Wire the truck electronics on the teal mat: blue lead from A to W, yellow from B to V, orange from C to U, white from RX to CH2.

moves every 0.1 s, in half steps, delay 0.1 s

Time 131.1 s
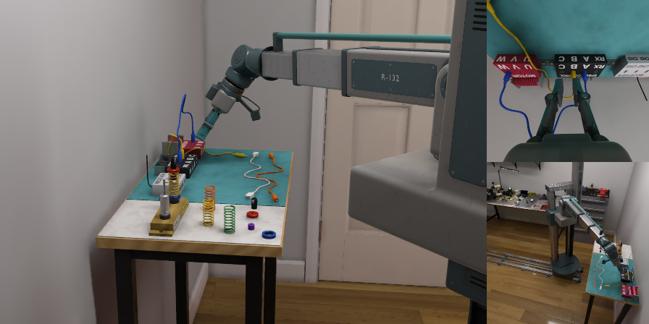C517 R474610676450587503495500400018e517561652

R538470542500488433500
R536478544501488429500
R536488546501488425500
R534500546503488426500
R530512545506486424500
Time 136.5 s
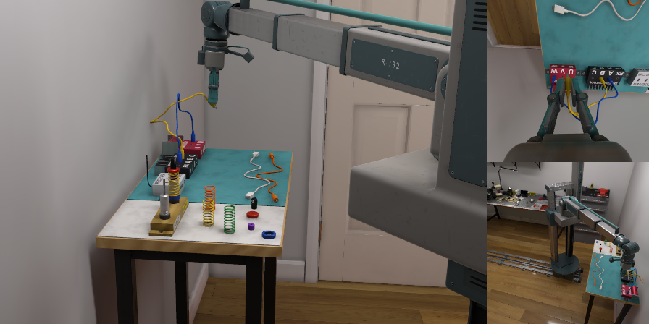C517 R479592701494600500498500400011e498536680

R460542508503506559500
R468566509503506557500
R474584510504506555500
R478596511504506551500
R484598512503506545500
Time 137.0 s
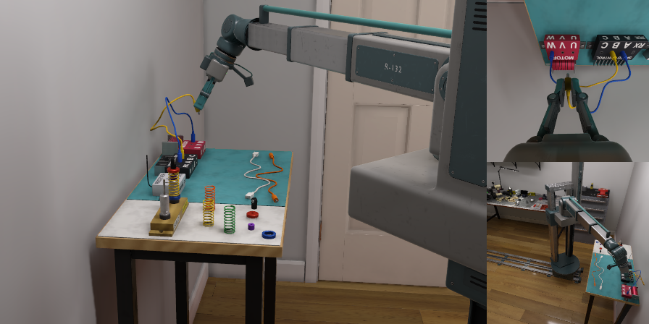C517 R470596703454589503494500400011e510549680

R486594512504506537500
R492576513503506531500
R494558513503504523500
R497538510502502514500
R497524506
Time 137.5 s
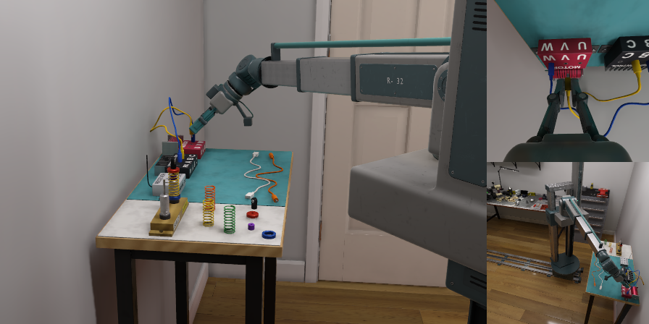C517 R467615706429570508490501401011e519572680

R500512502
hold
hold
hold
R500504498
R500508498
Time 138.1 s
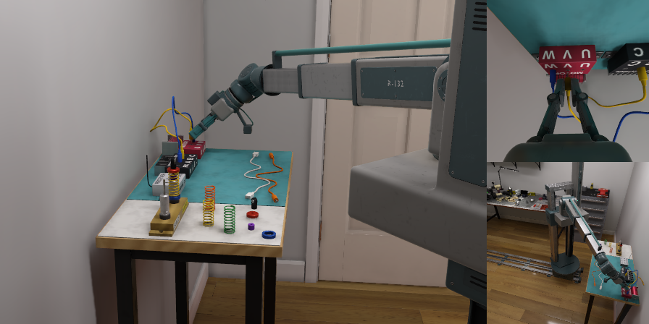C517 R467619707427568508489501401011e519576680

R500510498
R500510500
R500516500500500498500
R498522500501500496500
R498530500499500494500
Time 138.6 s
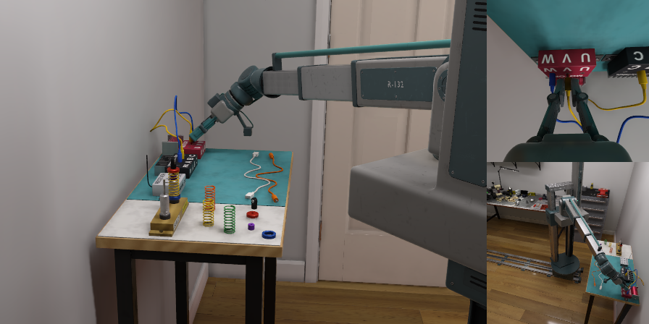C517 R467620706428568508489501401011e519577680

R498536500499500492500
R498540500
R498542500498498490500
hold
R498532500497498491500
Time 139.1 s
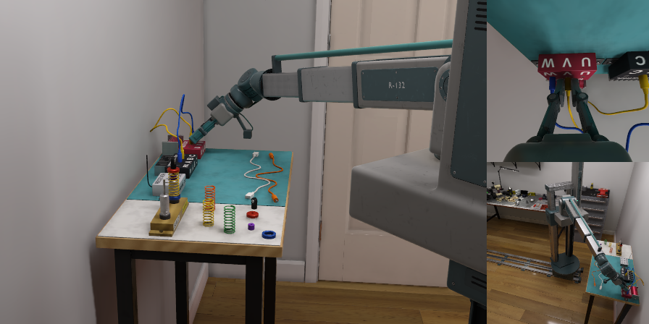C517 R467622706428569509489502401011e519579680

R498520500499498496500
R500508500500498500500
R500502498500498502500
R500498498
hold
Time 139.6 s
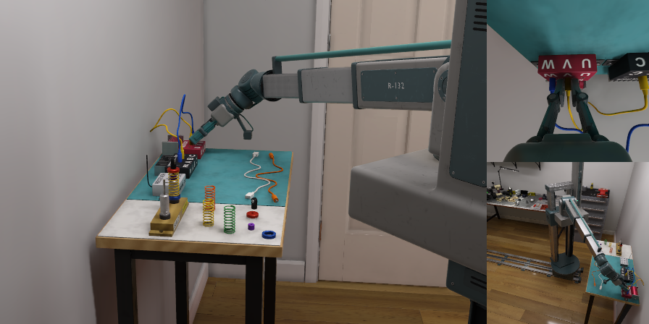C517 R467623706427568509489501401011e520580680

hold
hold
R500496498500500500510
R500496498500500500505
hold
hold
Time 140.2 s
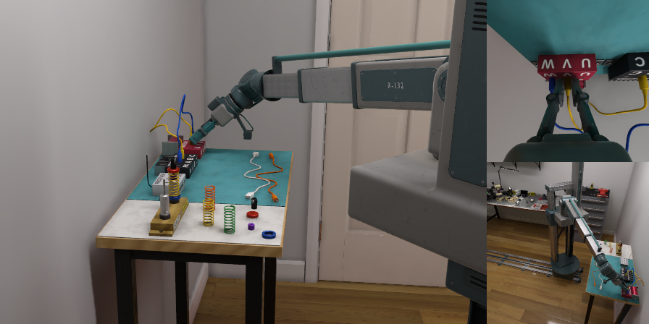C517 R467622706427568509490501401017e520579679

R500502502
hold
hold
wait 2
R506496499
R512490498
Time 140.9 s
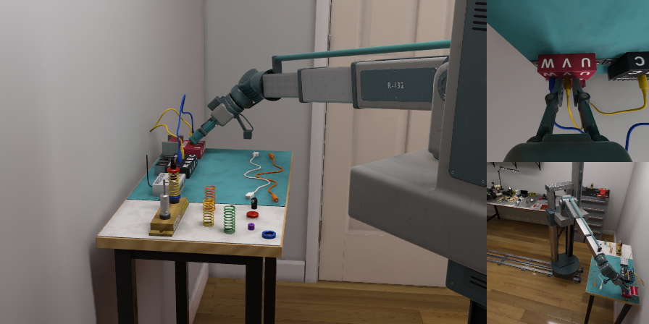C517 R467622706427568509490501401016e520579680

R521480497
R529474494498502500500
R539466482497510491500
R546462463497520479500
R554458439493532467500
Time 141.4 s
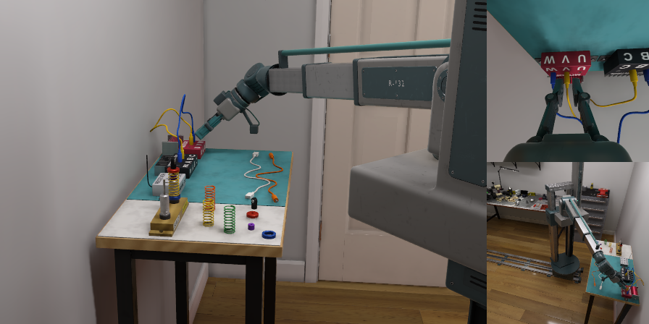C517 R472617705429570510487501401016e523575678

R559456420489540456508
R565456403483548449500
R569458389478554444500
R575464378472560443500
R578468372466562442500
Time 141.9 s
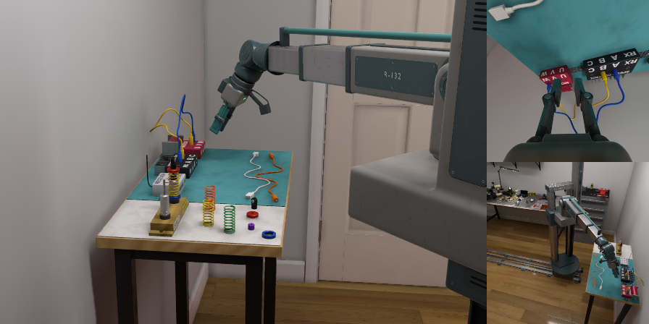C517 R483610689456588518461500408023e521558657

R579478364460562443500
R578488362456562447500
R576502360451562452500
R574512360446562455500
R571524365443560461500
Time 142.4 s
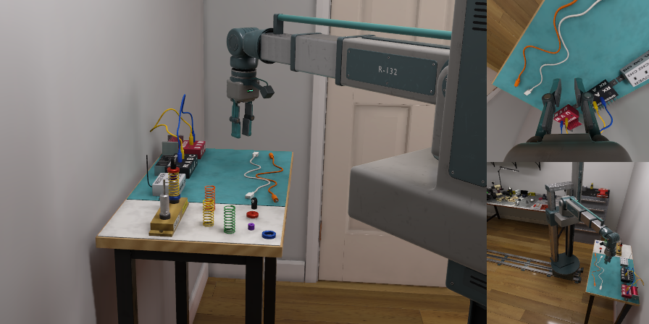C517 R499605661497600502425499433024e516548640

R566532370440558467500
R561540380441556473500
R555544391444552479500
R544546408452544485500
R534544422459534490500
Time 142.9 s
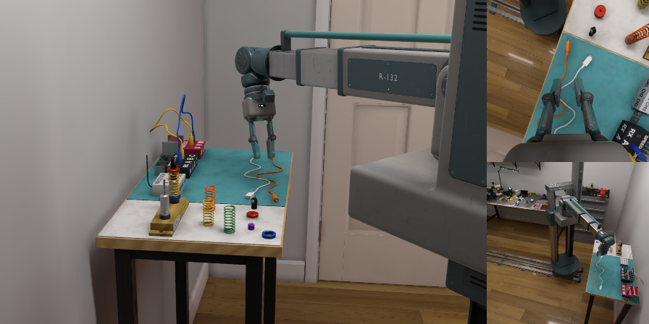C517 R514613633511590458404500473024e521558637

R523540443473522494500
R514534462
R506526475
R502520484
hold
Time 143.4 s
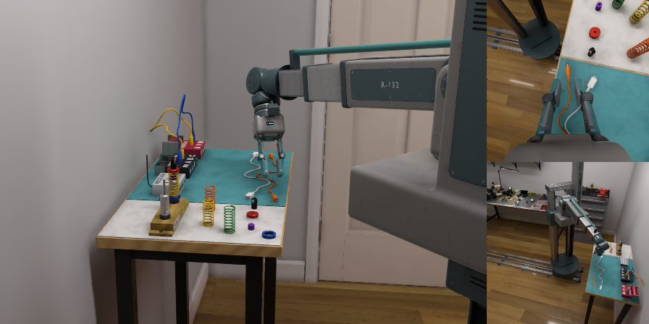C517 R518620623508582444401500485024e527569635

R501506496
hold
hold
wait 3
R501508496498498502500
R500516490496498501500
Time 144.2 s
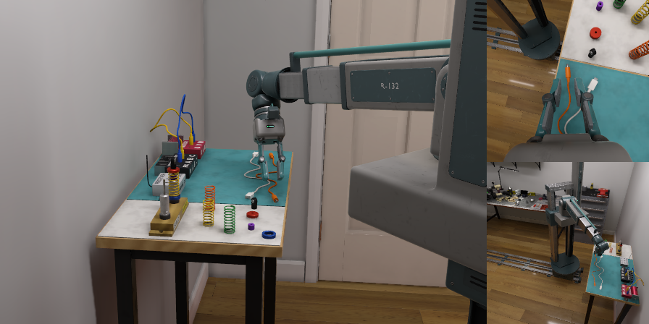C517 R518621622508582444401500485024e527570634

R501528482494496499500
R502532476
R504536474496496499500
R504532476
R503526480
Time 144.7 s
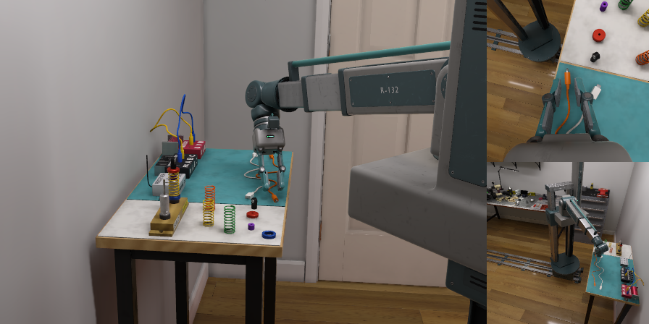C517 R518627618510580441401500483024e527576632

R502520486498500500500
R501512492
hold
hold
R500500500500500500476
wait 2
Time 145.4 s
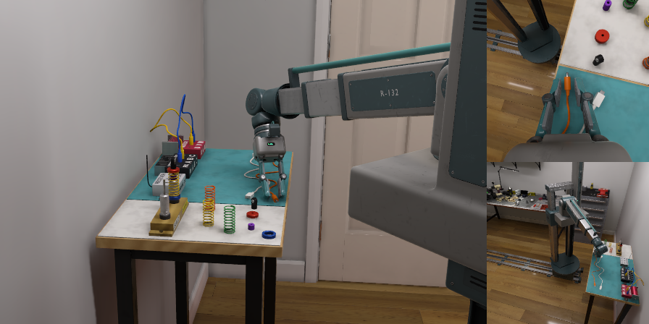C517 R519630616510580440401499483024e527579630

hold
hold
hold
hold
hold
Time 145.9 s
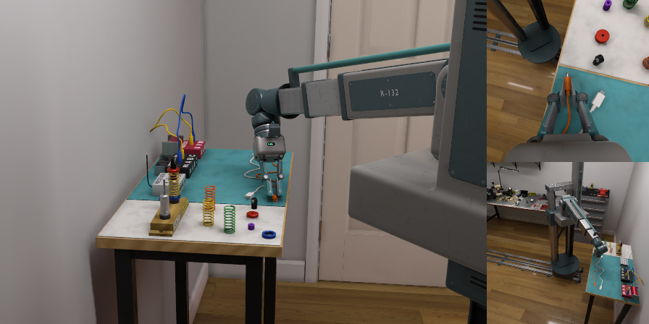C517 R519630616510580440401499483011e527579630

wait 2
R500492500510500502500
R498484502520498503500
R490464513531492507500
R477446529541482510500
R464428551551472514500
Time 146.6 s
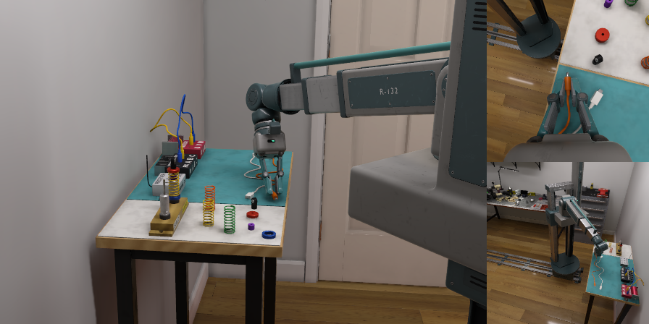C517 R518628617509585448402499482010e527575626

R451416569556462517500
R438410586559454521500
R430408599561448527500
R421412609560446533500
R417422617559442537500
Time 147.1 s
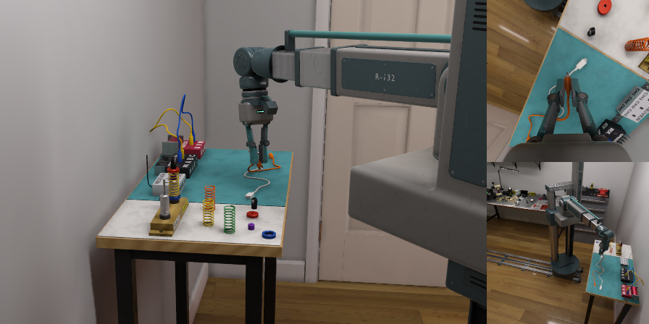C517 R508611631506599486410499456010e521554620

R413438620554442543500
R408458624552440546500
R406488623547440550500
R405516619543438553500
R408542611536440556500
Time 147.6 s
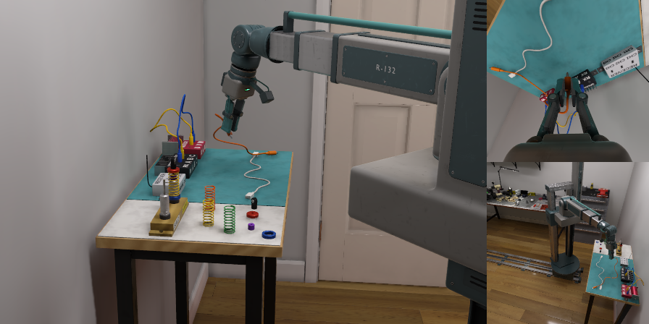C517 R490600655474595519437499422010e520546625

R411560604530442557500
R418570589522446554500
R424574573517450551500
R433566553511458544500
R443554532509466536500
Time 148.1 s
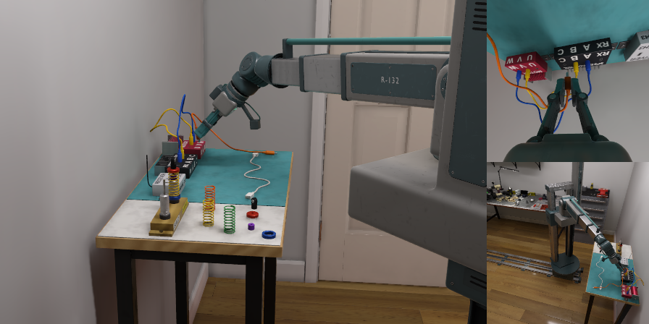C517 R472610675434573517474500403010e523566644

R461538516505478523500
R479524505
R494514501
hold
hold
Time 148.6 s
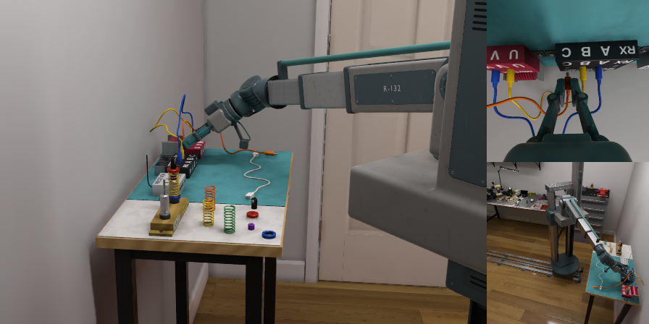C517 R464618679421561509490500401010e522579653

hold
R500504500
R500508500
R500510500
R500510500
R500516500498500498500
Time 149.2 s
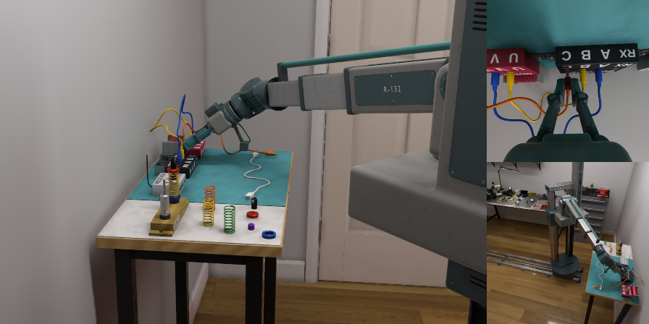C517 R464619679421561508490500401010e522580654

R498522500499500496500
R498528500499500494500
R498534500499500492500
R498536500
R498538500
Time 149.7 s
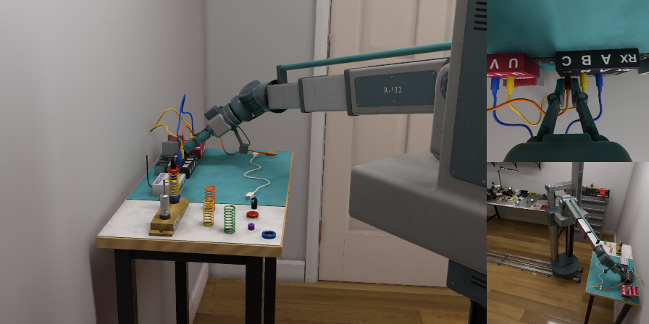C517 R464621679421561509489500401010e521582654

R498534500497498491500
R498530500
R498518500499498494500
R500506500500498500500
R500502500
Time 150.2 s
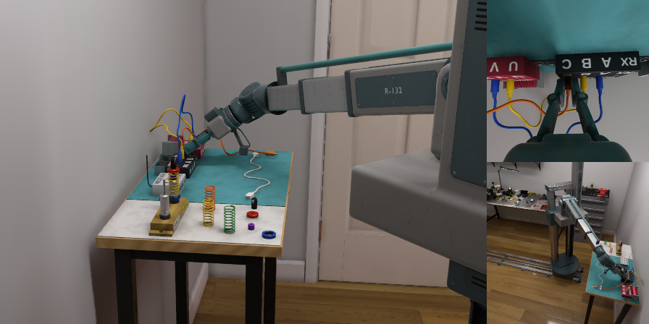C517 R464623679421561509489500401010e521583654

R500498500500500502500
hold
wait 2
R500496500500500502510
R500496500500500502506
hold
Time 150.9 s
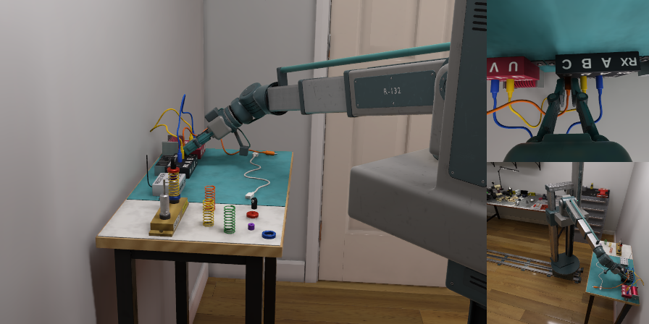C517 R464623679421560508489500401010e522583654

R502500498500500500500
hold
hold
R500500500
hold
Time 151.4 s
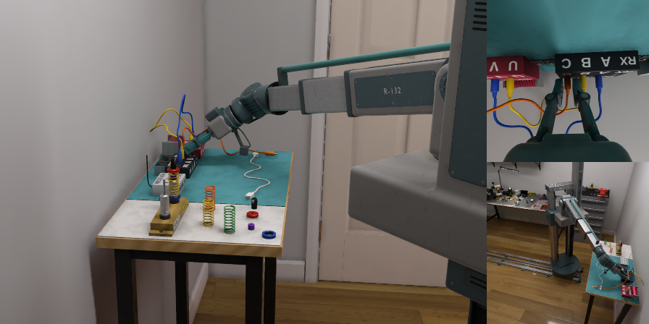C517 R464622679420560508489500401016e522583654

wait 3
R506496499
R512492500
R523484497
R531476499500500498500
R538466502498498486500
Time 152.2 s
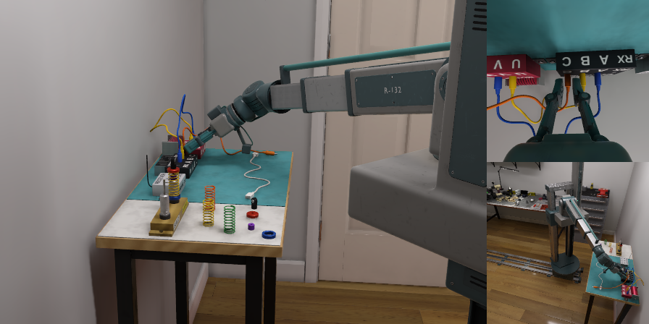C517 R466620679420560508489500401016e523581653

R545458511497494469500
R550452520496492449500
R556450529496490435508
R559450535496490422500
R562454542497488415500
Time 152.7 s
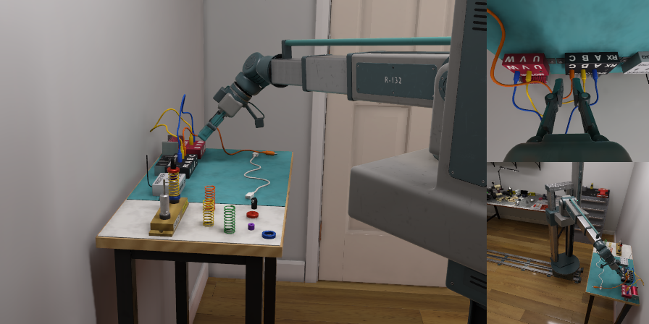C517 R476612682440580503494500400016e523566658

R566462546497488411500
R567474551500488409500
R567490551502488407500
R565506552504488408500
R561522550506488408500
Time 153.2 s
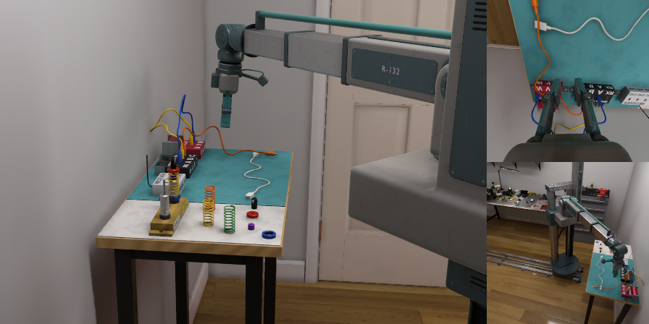C517 R490606692499600500503500400024e506549670

R560536547506488410500
R556546545507488412500
R553554540506488418500
R547554534507490428500
R542552527507490440500
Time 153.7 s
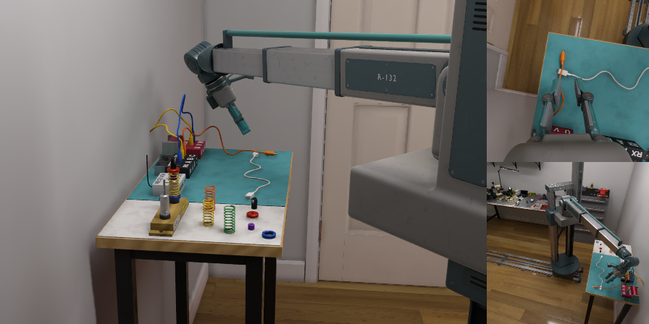C517 R502614701556583506511500401024e486562677

R536544518506494460500
R531536511
R523526506
R518518503
R510512502
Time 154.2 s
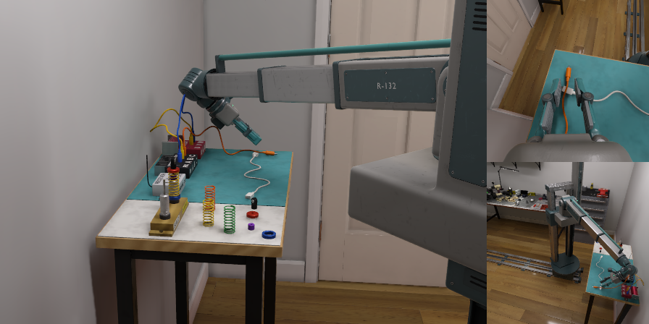C517 R508621704572568511515500401024e482579678

hold
R502502500
hold
hold
R508504501499504506500
R516510504498510512500
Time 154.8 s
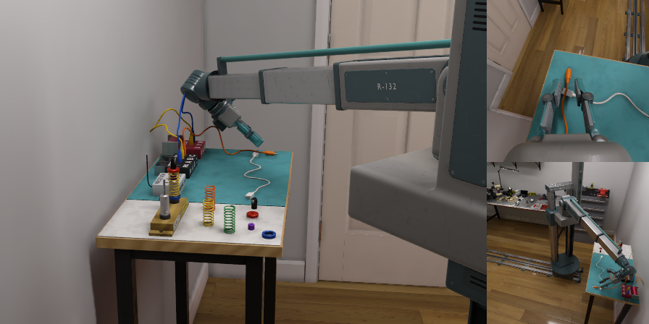C517 R510623704572568511515500401024e483580678

R525518506497516518500
R531524507497518518500
R534528505498516516500
R530526503498512512500
R522522501
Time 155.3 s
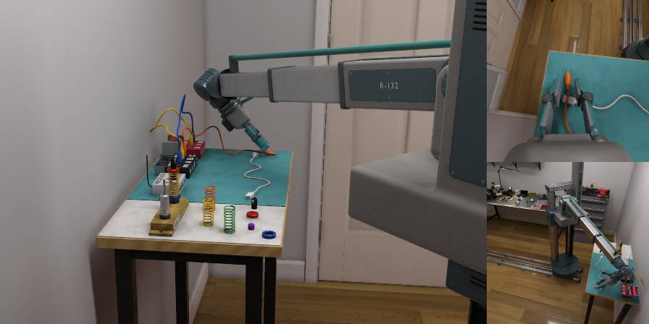C517 R515626705566575503505500400024e491580683

R516516500
R508510501
hold
hold
R500500500500500500476
hold
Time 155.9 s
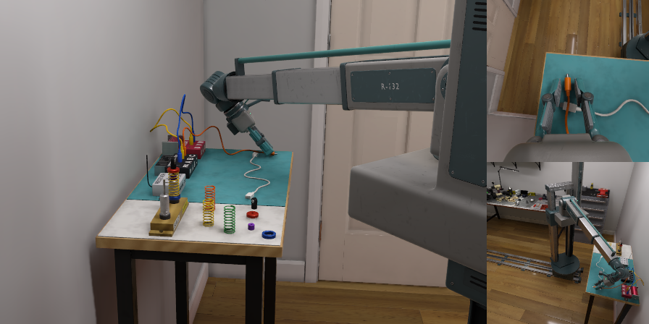C517 R518630705564577501502499400024e495582684

hold
hold
hold
hold
hold
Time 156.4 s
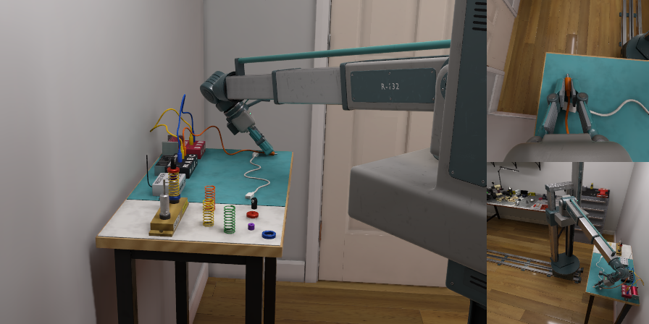C517 R518630705564577501502499400011e495581684

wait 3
R500494500501500506500
R498482500500500512500
R486460498501500522500
R470438495499502530500
R450414494500502538500
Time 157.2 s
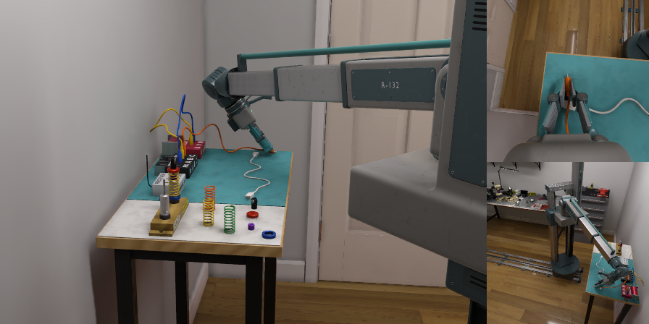C517 R518628705561580501502500400011e497577684

R434396492500502542500
R421384490501504549500
R409380488500504553500
R403384487499504557500
R399394487499504561500
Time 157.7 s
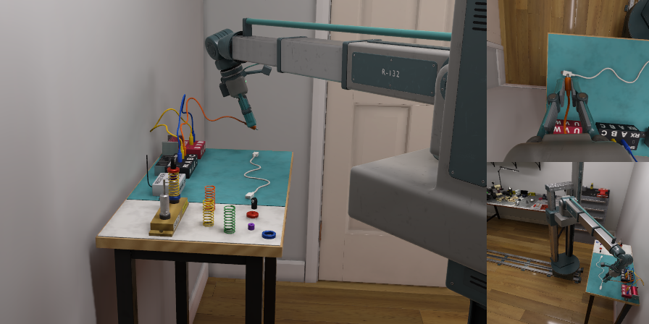C517 R504606704532595501500501400011e499552682

R399414485501506563500
R403438485501506563500
R411472484503506563500
R419506486503506563500
R429542487503506561500
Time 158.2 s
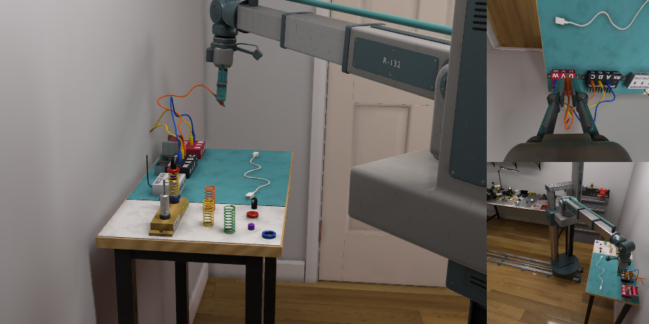C517 R483590701490599501497500400011e503535679

R439568487503506559500
R447586490504506555500
R457596491504506551500
R466598497503506545500
R474594500504506541500
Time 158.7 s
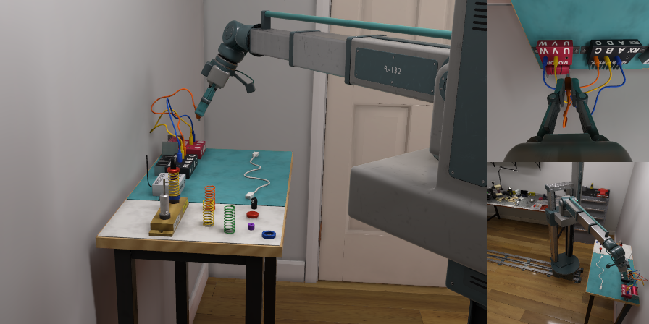C517 R470602698451587504493500400011e511552675

R481578505503504533500
R487558508504504525500
R493538507502502514500
R497524504
hold
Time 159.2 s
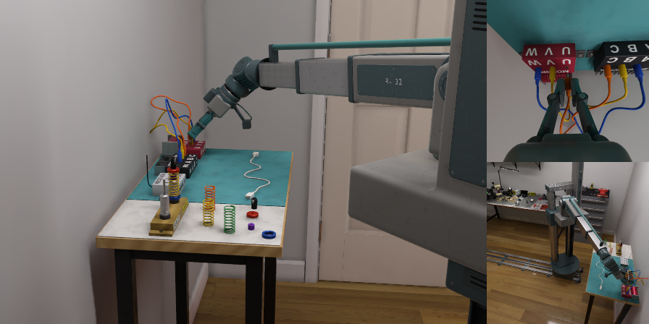C517 R466617699433574507490500401011e517572673

R500506500
R500502500
hold
hold
R500502500
R500506500498500502500
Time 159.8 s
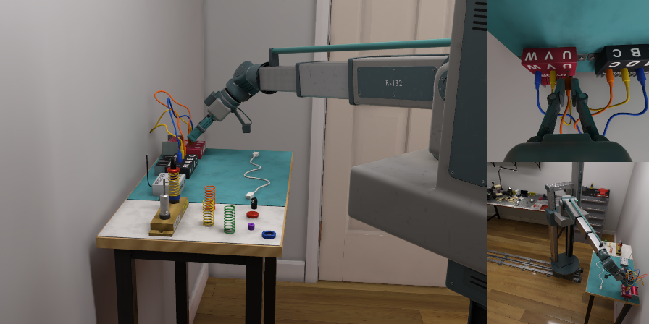C517 R466619699432573507490500401011e517573673

R498508500
R500510500
R500516500500500498500
R500524500499500496500
R498530500499500494500
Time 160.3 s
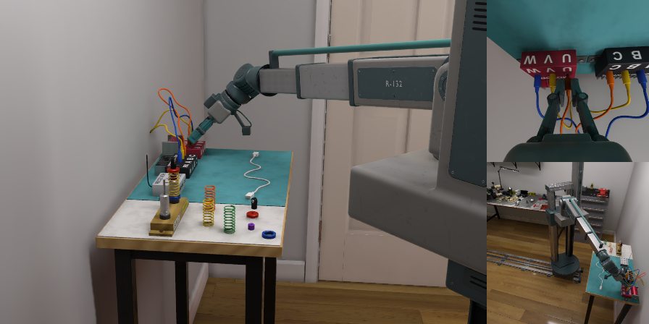C517 R466620699432573507490499401011e517575674

R498538500499500492500
R498540500
R498542500498500490500
R496542501498498490500
R498534500497498491500
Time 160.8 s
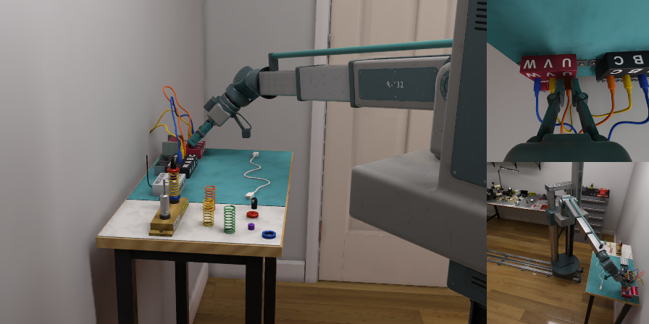C517 R466622699432573508489500401011e516577674

R498520500499498496500
R500508500498498500500
R500502500500498500500
R500498500500500500500
R500496500500500500500
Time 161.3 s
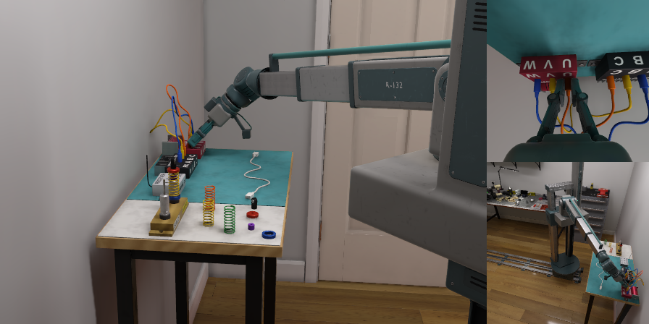C517 R466622699431572507489499401011e517577674

hold
hold
R500496500500500502510
R500496500500500502505
hold
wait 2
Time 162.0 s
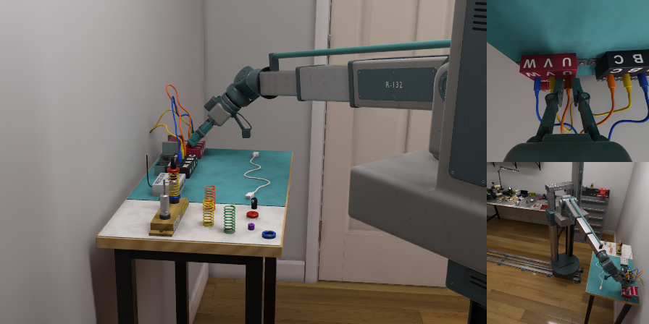C517 R466622699431572507489499401016e517577674

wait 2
R504496499
R510490500
R518480499
R527472496500502498500
R534466487500510490500
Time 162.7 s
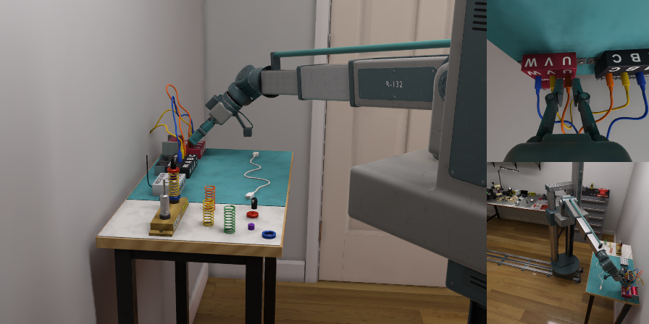C517 R467621699431572507489499401016e518575674

R540464476497520481500
R542462462492534471500
R546462452490546462510
R549464441485556455500
R551464433481562453500
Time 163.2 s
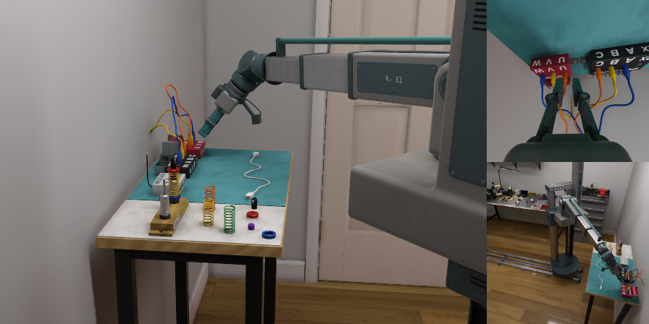C517 R474614695441580513477499403016e520564664

R554466425475566452500
R555470419469568451500
R555476415464570454500
R556482411460570456500
R557488407455570461500
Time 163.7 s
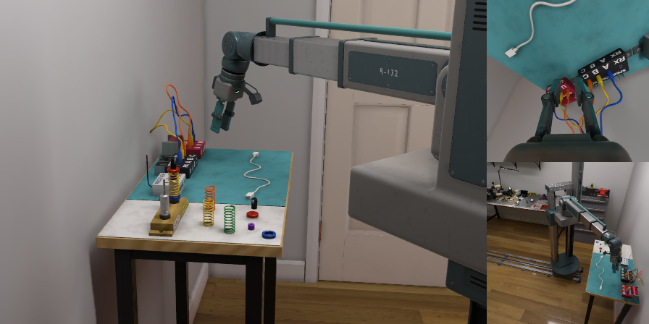C517 R486606678482597515433499426026e511551650

R557496405451570466500
R555506403446570471500
R553514403443568477500
R551524405442568483500
R548530408441568489500
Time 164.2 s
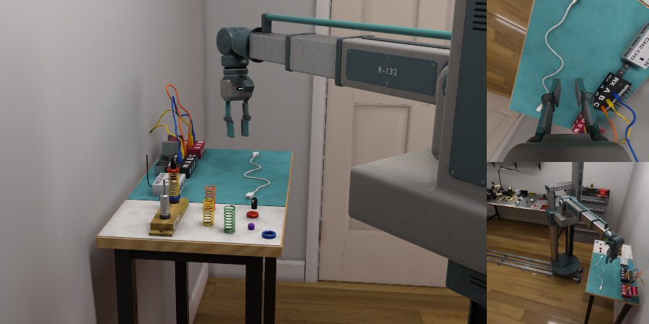C517 R498606659505598483405499468026e510549648

R544536412440568495500
R539538417439568501500
R534540422443564505500
R529540430448558508500
R522540437458550510500
